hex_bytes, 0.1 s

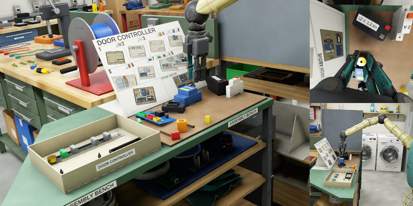R 116 391 1299, -6 100 7, 45 9 -89, 21. Camera 487, -3 35 94, 100 10 0

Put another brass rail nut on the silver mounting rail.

6B28717DC93C7908EEFFF
